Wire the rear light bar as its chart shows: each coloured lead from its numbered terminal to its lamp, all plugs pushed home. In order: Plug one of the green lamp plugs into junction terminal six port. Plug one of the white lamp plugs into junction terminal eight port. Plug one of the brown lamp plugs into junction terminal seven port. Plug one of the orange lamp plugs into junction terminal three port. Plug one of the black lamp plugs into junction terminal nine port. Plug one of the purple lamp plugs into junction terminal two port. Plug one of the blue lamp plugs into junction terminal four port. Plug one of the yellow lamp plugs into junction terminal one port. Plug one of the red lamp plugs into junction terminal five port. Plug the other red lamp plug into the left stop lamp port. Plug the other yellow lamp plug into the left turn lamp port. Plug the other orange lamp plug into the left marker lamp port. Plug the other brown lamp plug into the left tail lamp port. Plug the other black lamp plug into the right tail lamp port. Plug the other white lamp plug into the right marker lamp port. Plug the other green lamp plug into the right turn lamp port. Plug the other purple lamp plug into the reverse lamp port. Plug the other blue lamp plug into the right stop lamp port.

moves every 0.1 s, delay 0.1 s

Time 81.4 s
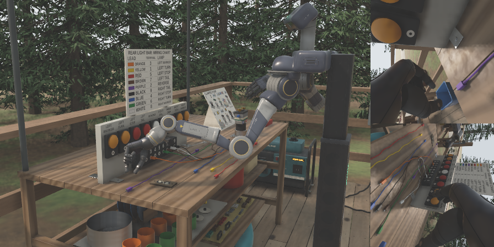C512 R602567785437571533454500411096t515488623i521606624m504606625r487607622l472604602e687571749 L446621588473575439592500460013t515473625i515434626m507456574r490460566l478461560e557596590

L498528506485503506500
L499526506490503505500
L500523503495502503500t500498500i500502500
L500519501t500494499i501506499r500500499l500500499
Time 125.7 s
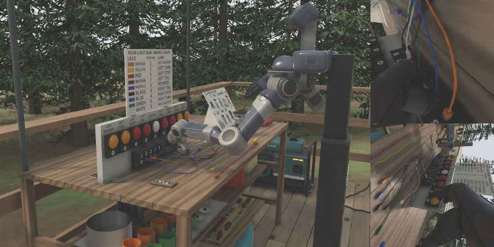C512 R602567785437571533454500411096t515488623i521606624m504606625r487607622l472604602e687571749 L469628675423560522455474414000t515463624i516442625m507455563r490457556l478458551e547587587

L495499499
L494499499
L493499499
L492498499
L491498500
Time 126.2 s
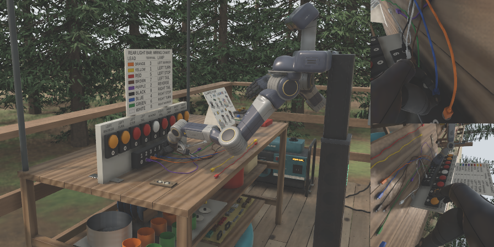C512 R602567785437571533454500411096t515488623i521606624m504606625r487607622l472604602e687571749 L469628675423560522455474415000t515463624i516442625m507455563r490457556l478458551e546587587

L490499500
L489499500
L490499500
hold
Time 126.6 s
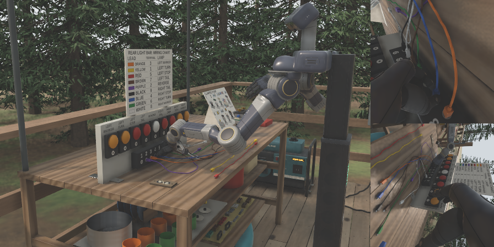C512 R602567785437571533454500411096t515488623i521606624m504606625r487607622l472604602e687571749 L467628675424560522455474415000t516463624i516442625m507455563r490457556l478458551e545586588

hold
hold
L496499499t502477491i504523490
L500499499t500492498i501508498
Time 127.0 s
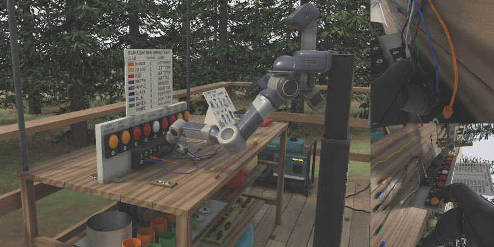C512 R602567785437571533454500411096t515488623i521606624m504606625r487607622l472604602e687571749 L468628675423560522455474414000t515464624i516442625m507455563r490457556l478458551e545587588

L501499499t500501500i500499500
Lt500502500i499498500
Lt500502499i499497499
L501500499t500503500i500496500
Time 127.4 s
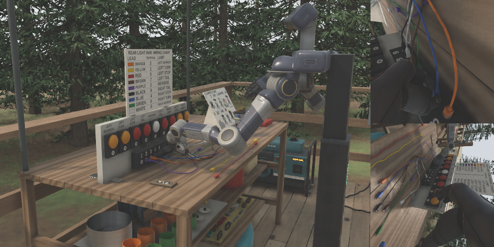C512 R602567785437571533454500411096t515488623i521606624m504606625r487607622l472604602e687571749 L467627675423559522456474414005t515466624i515439625m507455563r490457556l478458551e546587587

Lt500507500i500493500m500502503r500501502l501502502
Lt500506500i500495500m500501507r500502506l500501503
Lt500504500m500500506r500501504l501502506
Lm500500504r500501503l500501503
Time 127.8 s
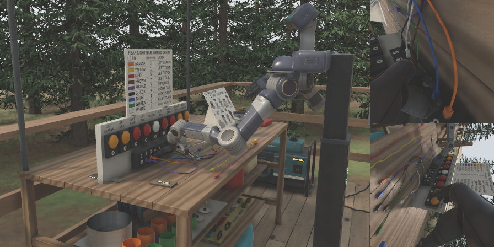C512 R602567785437571533454500411096t515488623i521606624m504606625r487607622l472604602e687571749 L468628675423559522456474414012t515472624i516434625m507457569r490459561l478460554e546587587

L501499498m500500502r500500502
Lm499500502l500500502
Lm499500502r500500502
Lm500500502r500500502
Lm500500502r500500502l500500502
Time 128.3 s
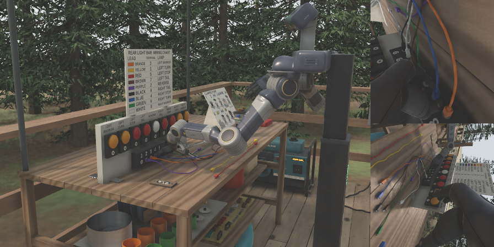C512 R602567785437571533454500411096t515488623i521606624m504606625r487607622l472604602e687571749 L468628675423559522456474414013t515473624i516433625m506457572r490459564l478460558e546587587

Lm500500502r500500502
L502498498m500500502
L504497497r500501501l501501501
L508494496r500501501
L512489494e504500490
